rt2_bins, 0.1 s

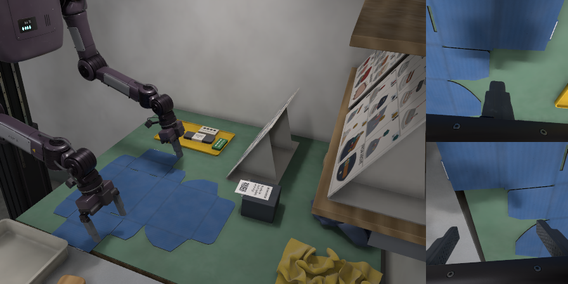R 531 -238 71, 34 0 -94, 1 100 0, 110. L 532 204 66, 34 -1 -94, 1 100 0, 0. Base. Camera 1091 -860 823, -32 80 -50, 92 39 4

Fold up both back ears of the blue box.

0 128 128 128 128 128 128 0 128 129 128 128 128 128 254 128 128 128
